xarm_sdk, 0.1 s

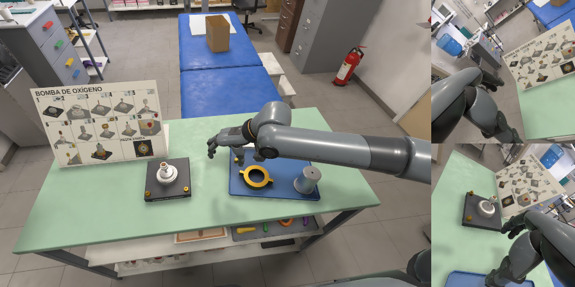R 497 -96 150, 1 2 -100, 52 85 2, 79, tips 17 -1 124, 28 94 125, 6 95 125, -13 40 67. L 358 422 456, -1 0 -100, -95 -30 1, 96, tips 17 13 122, 29 -106 123, 6 -107 125, -18 -107 121. Base. Head -8 50. Camera 126 -11 679, 63 -9 -77, -14 -99 0
right.set_servo_cartesian([496.9, -96.1, 150.2, 178.8, -0.2, 148.7])
right.set_gripper_position(700)
right.move_thumb(17.1, -0.8, 123.8)
right.move_index(27.9, 94.2, 124.5)
right.move_middle(5.6, 95.1, 124.7)
right.move_ring(-13.1, 40.2, 66.8)
left.set_servo_cartesian([358.4, 421.9, 455.6, 179.5, 0.0, -72.5])
left.set_gripper_position(850)
left.move_thumb(16.9, 12.7, 121.9)
left.move_index(29.1, -106.0, 123.5)
left.move_middle(5.6, -106.9, 124.6)
left.move_ring(-18.0, -107.0, 121.0)
base.move(0.0, 0.0, 0.0)
head.move(-7.9, 50.3)

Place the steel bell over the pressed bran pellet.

right.set_servo_cartesian([487.7, -147.2, 149.8, 179.2, 0.0, 143.7])
right.set_gripper_position(703)
right.move_thumb(17.1, -1.3, 123.7)
right.move_index(28.1, 94.3, 124.3)
right.move_middle(5.6, 95.1, 124.8)
right.move_ring(-13.1, 40.5, 67.1)
left.set_servo_cartesian([358.5, 422.2, 455.6, 179.6, 0.1, -72.5])
head.move(-7.8, 50.3)
